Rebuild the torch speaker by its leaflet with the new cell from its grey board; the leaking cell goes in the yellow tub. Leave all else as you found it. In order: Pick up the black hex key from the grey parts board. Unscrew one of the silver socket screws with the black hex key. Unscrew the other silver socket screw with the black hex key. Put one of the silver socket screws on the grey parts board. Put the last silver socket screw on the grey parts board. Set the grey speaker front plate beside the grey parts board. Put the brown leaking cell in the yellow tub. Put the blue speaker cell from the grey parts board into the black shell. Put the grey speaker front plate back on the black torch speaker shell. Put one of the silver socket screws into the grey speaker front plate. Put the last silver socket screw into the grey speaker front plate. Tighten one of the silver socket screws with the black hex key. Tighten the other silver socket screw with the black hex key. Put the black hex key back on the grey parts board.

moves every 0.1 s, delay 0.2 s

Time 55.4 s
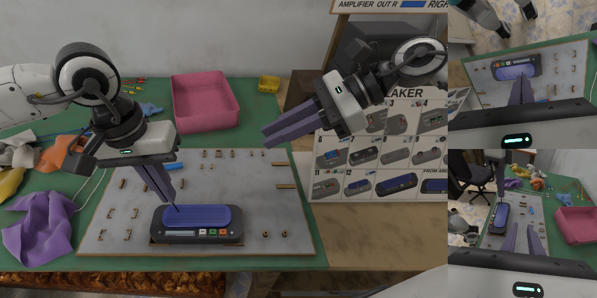C545 R521580338423563505503496600026e627531283 L472598311516599500402516513002e399537269 E481545

L487507485503548509500
L490512489501535507500
L494516492500520504500
L498511496500509502500
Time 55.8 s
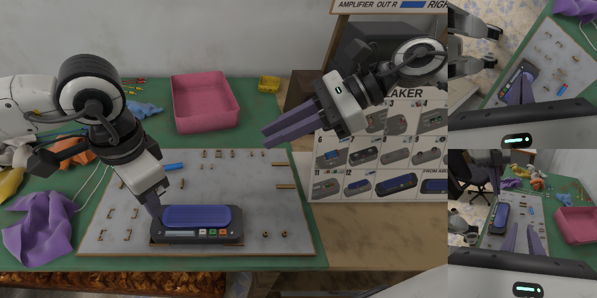C545 R521580338423563505503496600026e627531283 L466600305503600500435501576002e398535269 E481545

L499504499
hold
hold
hold
hold
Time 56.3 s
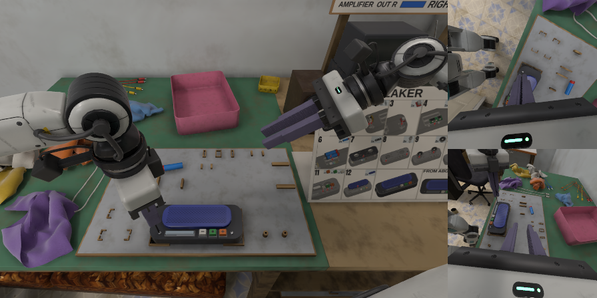C545 R521580338423563505503496600026e628531283 L465604304500600500444500583002e399536269 E481545

hold
L500503501
L501506501
L501505501
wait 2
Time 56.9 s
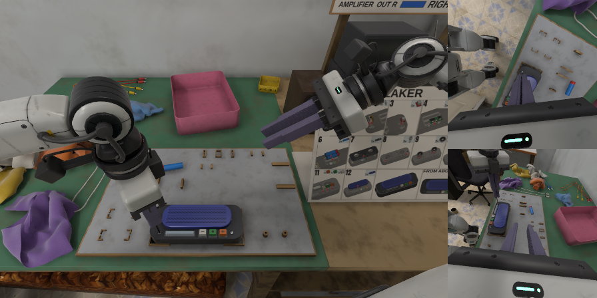C545 R521580338423563505503496600026e628531283 L465606304500600500444500583002e399537269 E481545

L500500500500479499500
L499501500500457499500
L499501500500449500500
L499501500500449500500
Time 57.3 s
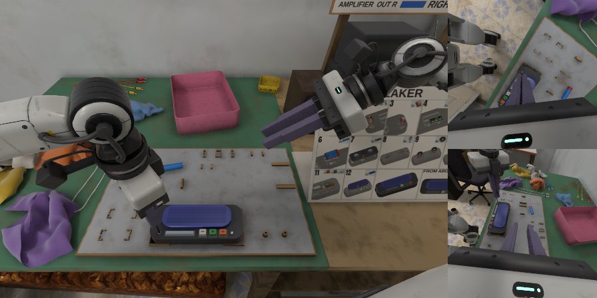C545 R521580338423563505503496600026e627531283 L465606304500600500428500569002e399537269 E481545

L499501500500449500500
L499501500500449500500
L499501500500449500500
L499501500500448500500
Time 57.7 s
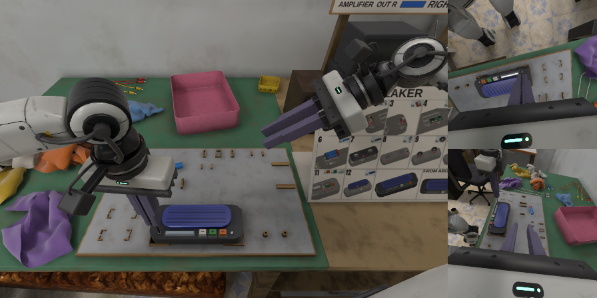C545 R521580338423563505503496600026e627531283 L464606304500600500400500499002e398538268 E481545

L499501500500448500500
L499501500500449500500
L499501500500449500500
L499501499500448500500e499497500
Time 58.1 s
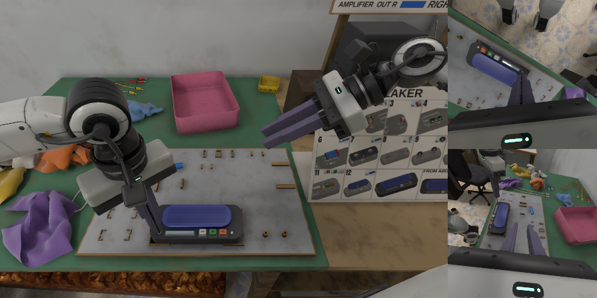C545 R521580338423563505503496600026e627531283 L464606304500600500429500429002e398538268 E481545

L499501499500448500500
L499501499500449500500
L500501499500449500500
L500501499500449500500
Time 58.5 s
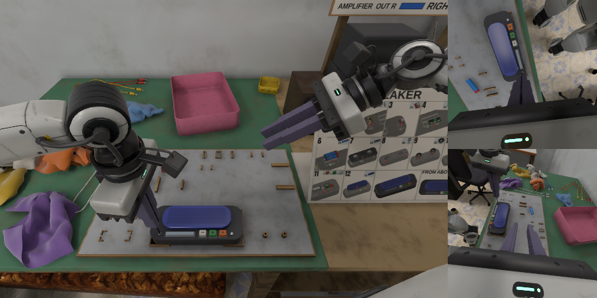C545 R521581338423563505503496600026e627531283 L464607304500600500499500400002e398538268 E481545

L500501499500449500500
L500501499499448500500
L500501499499448500500
L501501499499449500500e501498502
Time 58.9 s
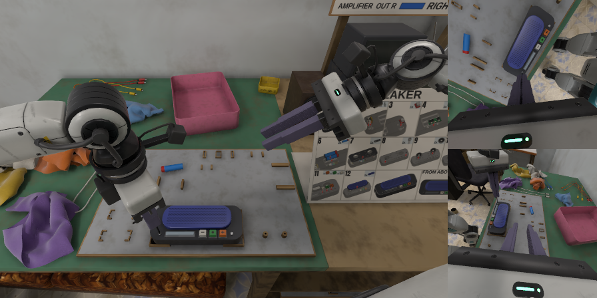C545 R521581338423563505503496600026e627531283 L464607303500600501569500428002e398539268 E481545

L501501499500449500500
L501501499500449500500
L501501500499449500500
L501501500499448500500
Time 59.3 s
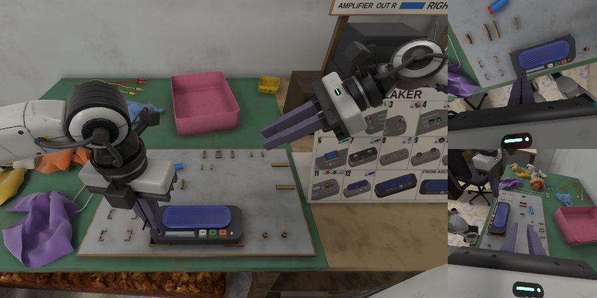C545 R521581338423563505503496600026e627531283 L464607303500600501600500497002e398538268 E481545

L501501500500448500500
L501501500500450500500
L501501500499454500500
L501501500499460500500
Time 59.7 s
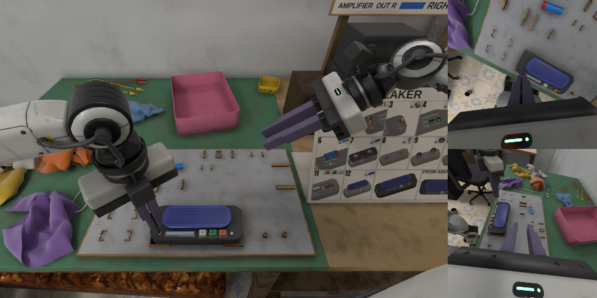C545 R521581338423563505503496600026e627531283 L465607303500600501574500568002e398539268 E481545

L500501500500469500500e500498501
L500500500500479499500
L500499500500494499500
L501497500500507500500
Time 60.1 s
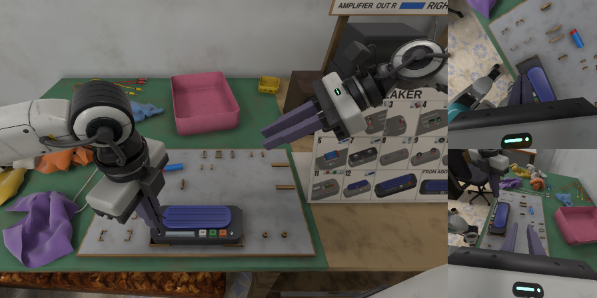C545 R521581338423563505503496600026e627531283 L465607304500600500528500596002e399538269 E481545

L501495500500513500500
L500495500500513500500
L500497500500512500500
L500499499500514500500
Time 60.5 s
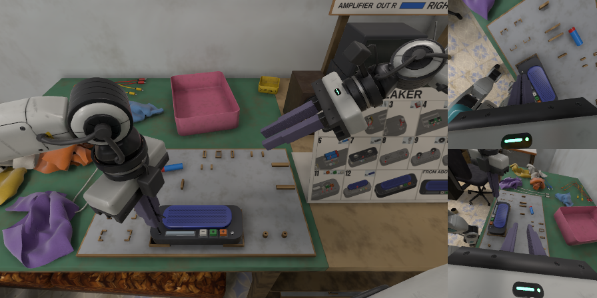C545 R521581338423563505503496600026e627531283 L465605304500600500537500593002e398538268 E481545

L500500499500528500500
L499501500500543500500
L499501500500550500500
L499500500500552500500
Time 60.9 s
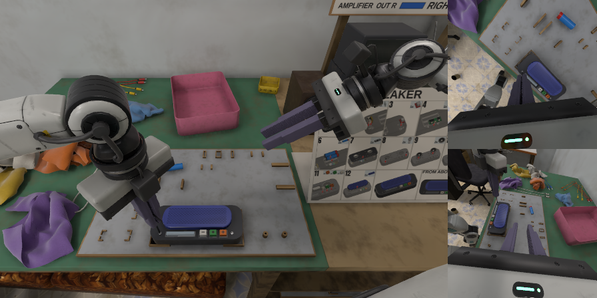C545 R521581338423563505503496600026e627531283 L465605303500600500559500580002e398538268 E481545

L499500499500552500500
L499500500500551500500
L500500500500552500500
L500500500500552500500
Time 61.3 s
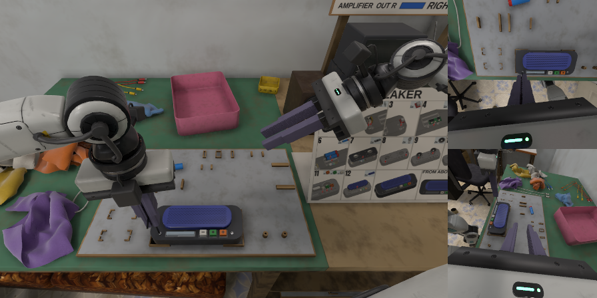C545 R521581338423563505503496600026e627531283 L464605303500600500600500507002e398538268 E481545

L499500500500552500500e499496499
L499500501500552500500
L500500501500551500500
L500500501500551500500
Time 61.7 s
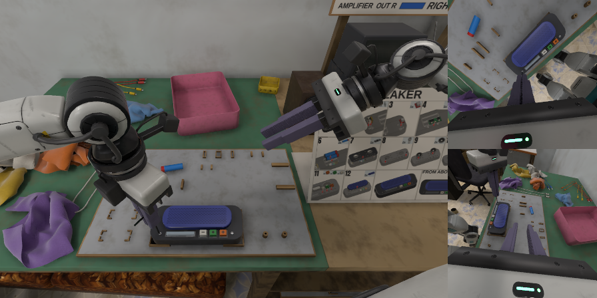C545 R521581338423563505503496600026e627531283 L464605303500600500576500435002e398538268 E481545

L499500501500552500500
L499500500500552500500
L500500500500552500500
L501500501500552500500
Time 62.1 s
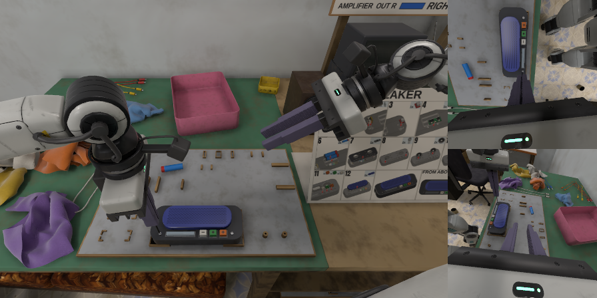C545 R521581338423563505503496600026e627531283 L464605304500600500508500400002e398538268 E481545

L501500501500552500500
L500500501500552500500
L500500501500552500500
L501500501500551500500
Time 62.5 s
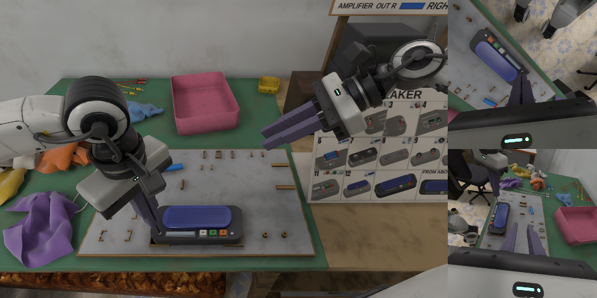C545 R521581338423563505503496600026e627531283 L464605304500600500435500424002e398539268 E481545

L501500500500551500500
L501500500500552501500
L501500500500552501500
L501500500500552500500
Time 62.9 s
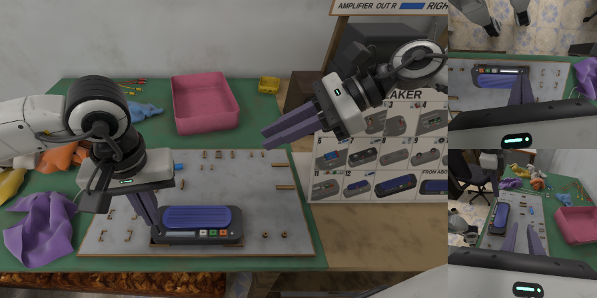C545 R521581338423563505503496600026e627531283 L464605304500600500400500491002e398539268 E481545

L500500500500552500500
L500500499500549500500
L501503499500538500500
L500506500500525500500e499498500
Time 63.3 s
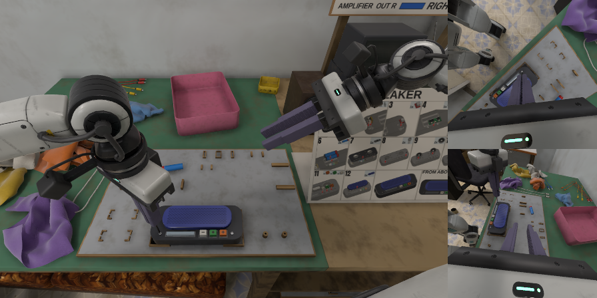C545 R521581338423563505503496600026e627531283 L465605304500600500423500564002e399539269 E481545

L500505500500513500500e500497500
Le500499500
hold
hold
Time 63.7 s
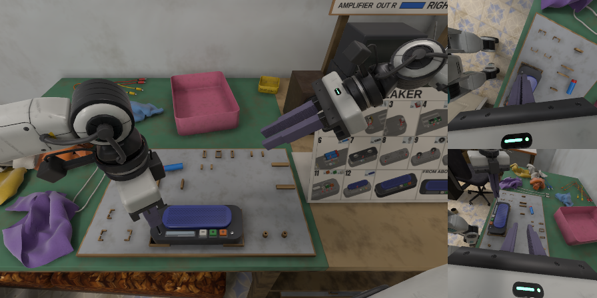C545 R521581338423563505503496600026e627531283 L465606304500600500447500585002e399538269 E481545

L500501500500478500500
L500501500500456500500
L499501500500448500500
L499501500500448500500
L499501500500448500500
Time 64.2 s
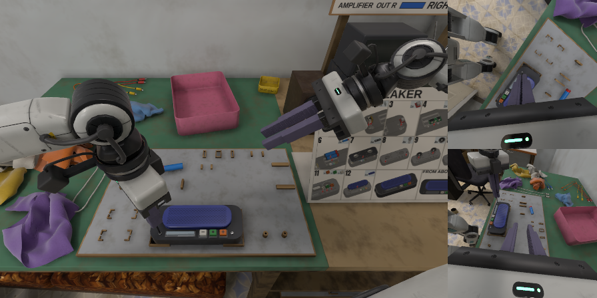C545 R521581338423563505503496600026e627531283 L465606304500600500424500565002e399538269 E481545

L499501500500448500500
L499501500500448500500
L499501500500447500500
L499501500500447500500
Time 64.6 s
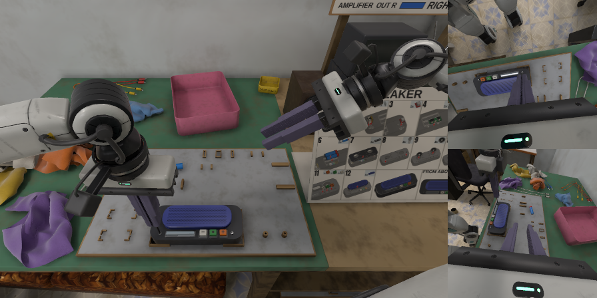C545 R521581338423563505503496600026e627531283 L465606304500600500400500493002e398539269 E481545

L499501500500448500500
L499501500500448500500
L499501499500447500500
L499501499500447500500
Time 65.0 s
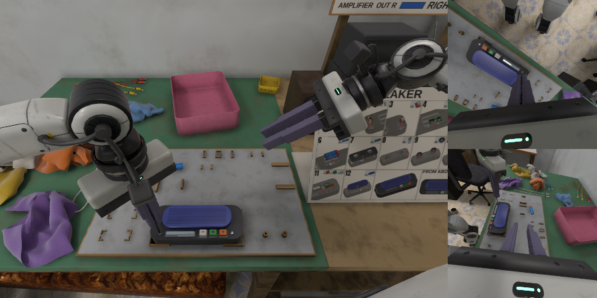C545 R521581338423563505503496600026e627531283 L464606304500600500434500425002e398539268 E481545

L499501499500448500500
L500501499500448500500
L500501499500448501500e501497501
L500501499500449501500
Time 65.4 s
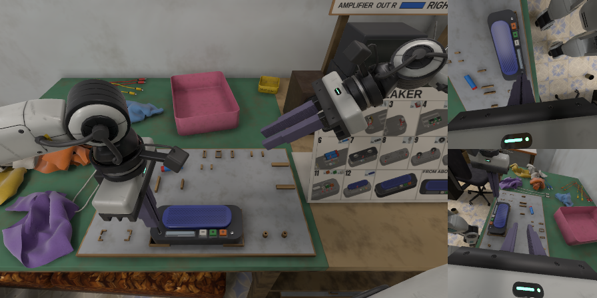C545 R521581338423563505503496600026e627531283 L464606304501600500507500400002e398540268 E481545

L500501499500449500500
L500501499500448500500
L500501500499448500500
L500501500499448500500
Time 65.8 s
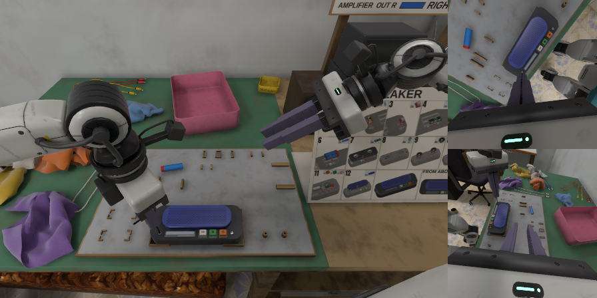C545 R521581338423563505503496600026e627531283 L464606303500600501575500434002e398539268 E481545

L500501500500448500500
L501501500500449500500
L501501500500449500500
L501501500500448500500
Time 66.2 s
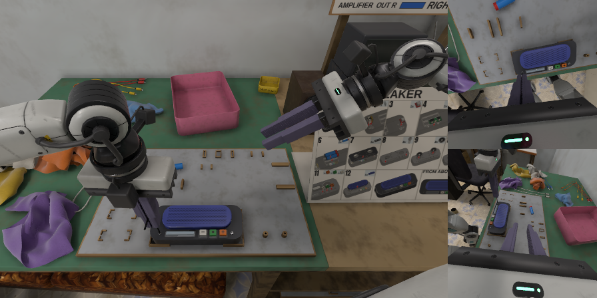C545 R521581338423563505503496600026e627531283 L465606303500600500600500506002e398540268 E481545

L501501500500449500500e501497501
L501501500499453500500
L500501501499459500500
L500501500500469500500
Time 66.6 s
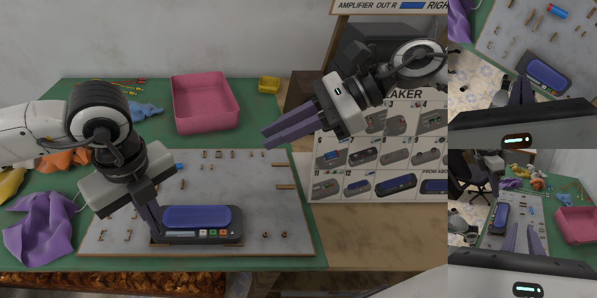C545 R521581338423563505503496600026e627531283 L465606303500600501567499574002e398540268 E481545

L500500500500480500500
L500499500500495500500
L500497500500507500500
L500495500500512500500
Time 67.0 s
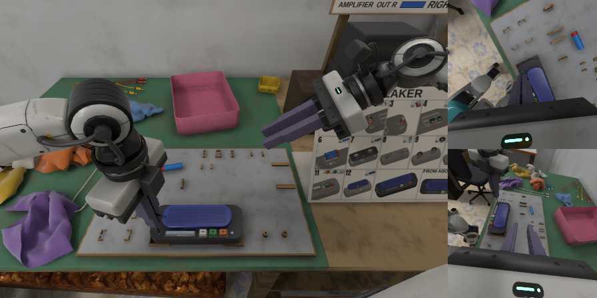C545 R521580338423563505503496600026e627531283 L465606303500600500525500597002e398539268 E481545

L500495500500512500500
L500498500500512500500
L500500500500515500500
L500501500500530500500
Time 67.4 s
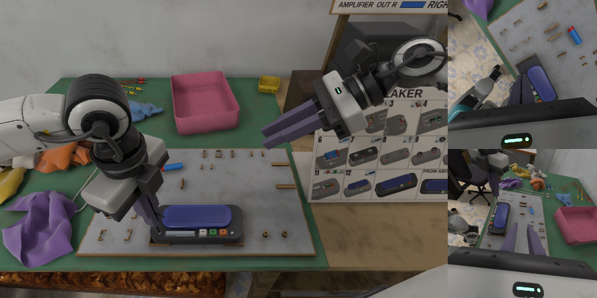C545 R521580338423563505503496600026e627531283 L465604303500600500538500592002e398539268 E481545

L499501499500546500500
L499500499500553500500
L499500500500555500500
L499500500500555500500
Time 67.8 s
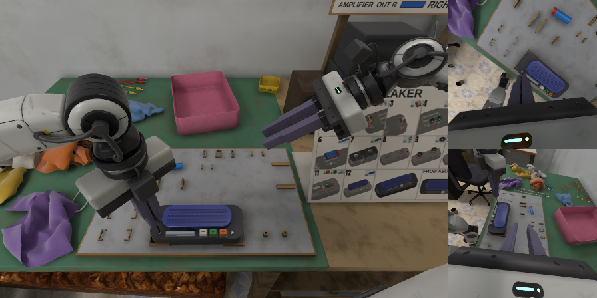C545 R521580338423563505503496600026e627531283 L465604303500600500574500567002e398539268 E481545

L499500500500555500500
L500500500500555500500
L500500500500555500500
L499500501500555500500
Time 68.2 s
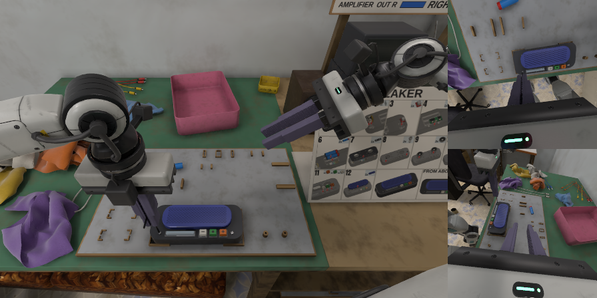C545 R521580338423563505503496600026e627531283 L464604303500600500600500490002e398539268 E481545

L499500501500555500500e500495500
L500500501500555500500
L500500500500555500500
L500500500500555500500
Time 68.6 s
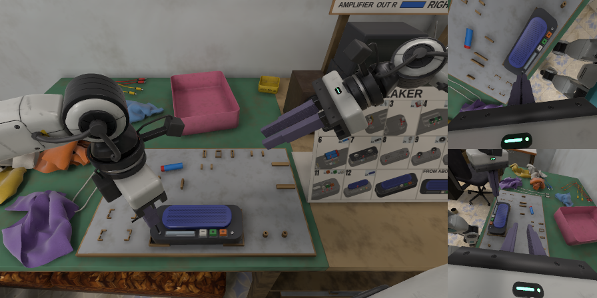C545 R521581338423563505503496600026e627531283 L464605303500600500560500420002e398539268 E481545

L500500501500556500500
L500500501500556500500
L500500501500555500500
L500500501500555500500
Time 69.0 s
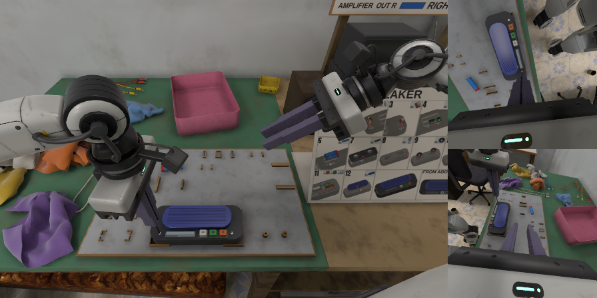C545 R521581338423563505503496600026e627531283 L464605304500600500481500402002e398539268 E481545

L501500501500555500500
L501500500500555500500
L501500500500555501500
L501500500500555501500
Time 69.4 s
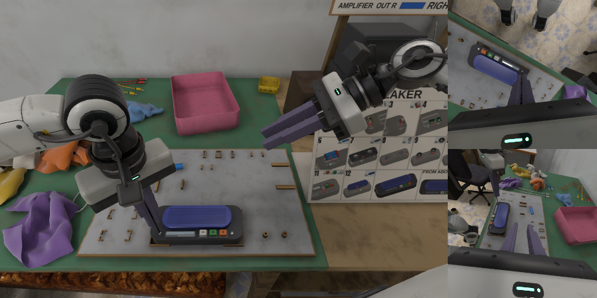C545 R521581338423563505503496600026e627531283 L464605304500600500415500448002e398539268 E481545

L501500500500555500500
L500500500500555500500
L500501500500553500500
L500503500500541500500
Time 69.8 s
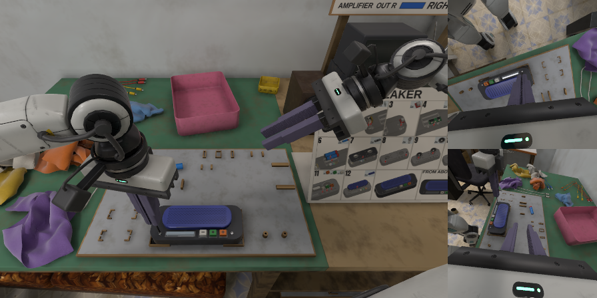C545 R521581338423563505503496600026e627531283 L465605304500600500404500528002e399540269 E481545

L501505500500526500500
L500504499500512500500
L500503500
hold
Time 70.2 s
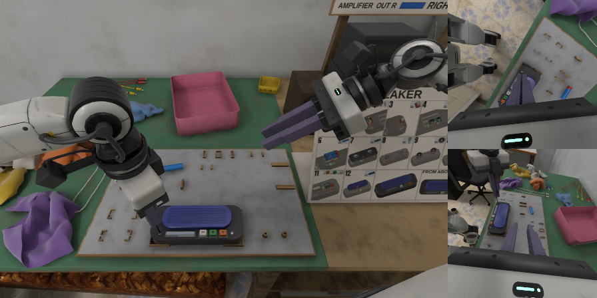C545 R521581338423563505503496600026e627531283 L465606304500600500437500578002e399540269 E481545

hold
L500501500501477500500
L500501500501454500500e500497500
L499501501500445500500
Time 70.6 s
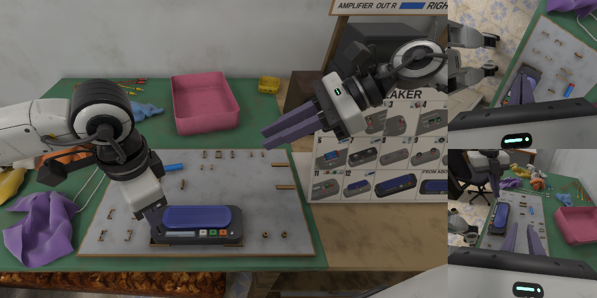C545 R521581338423563505503496600026e627531283 L465606304500600500437500577002e399540269 E481545

L499501501500444499500
L499501500500444500500
L499501500500444500500
L499501500500444500500
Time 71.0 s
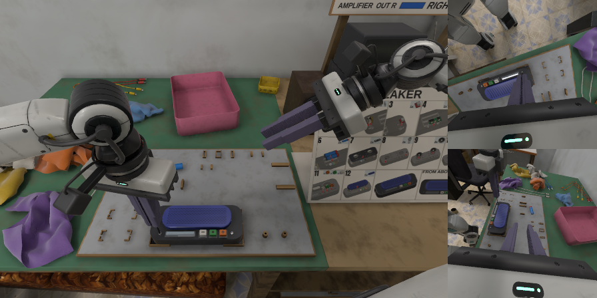C545 R521581338423563505503496600026e627531283 L465606304500600500400500508002e398540268 E481545

L499501500500444500500
L499501500500444500500
L499501499500444500500
L499501499500445500500
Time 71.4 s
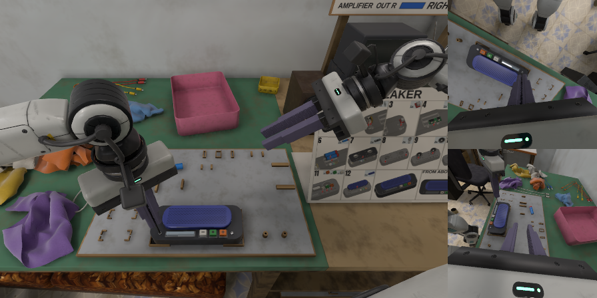C545 R521581338423563505503496600026e627531283 L464606304500600500427500431002e398541268 E481545

L499501499500445500500
L499501499500444500500
L500501499500444500500e500498500
L500501499500444500500
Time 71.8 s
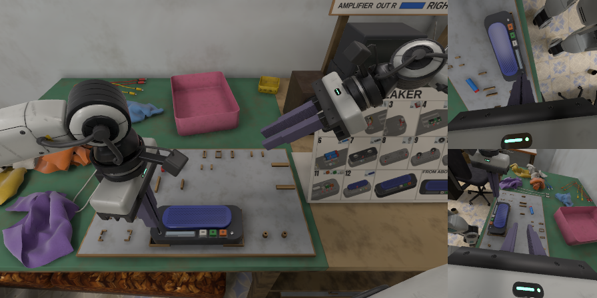C545 R521581338423563505503496600026e627531283 L464606304500600500501500400002e398541268 E481545

L500501499500444500500
L500501499500445500500
L500501499499445500500
L500501499499445500500
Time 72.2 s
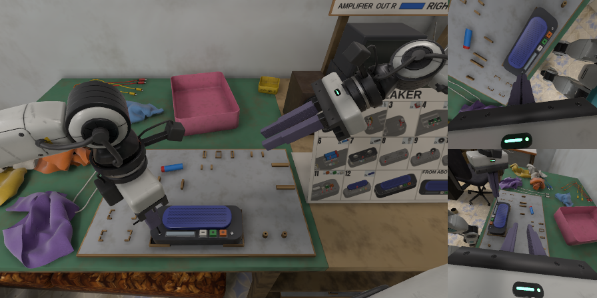C545 R521581338423563505503496600026e627531283 L464607303500600501575500434002e398541268 E481545

L501501499499445500500
L501501500500444500500
L501501500500444500500
L501501500499445500500
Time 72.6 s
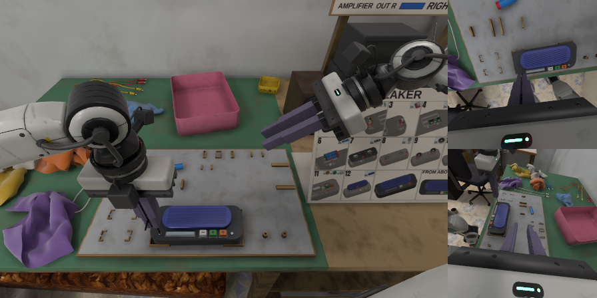C545 R521581338423563505503496600026e627531283 L465607303500600500599500510002e398542268 E481545

L501501500499446500500e501499501
L501501500500451500500
L501501500500459500500
L500501500500469500500
